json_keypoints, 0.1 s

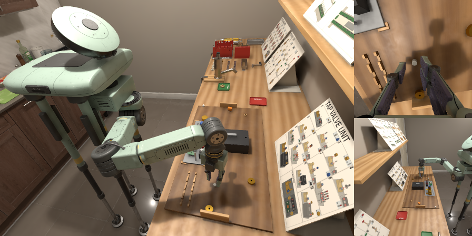R 661 -225 64, -1 1 -100, 97 -23 -1, 30. Base. Camera 723 -694 727, -28 75 -60, 96 26 -12
{"arm": {"points": [661.5, -225.7, 183.5, 636.1, -218.7, 63.8, 685.1, -230.5, 63.3]}, "base": [0.0, 0.0, 0.000]}

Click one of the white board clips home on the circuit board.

{"arm": {"points": [663.6, -228.6, 169.5, 639.4, -222.3, 49.5, 688.3, -234.6, 49.6]}, "base": [0.0, -0.1, 0.000]}
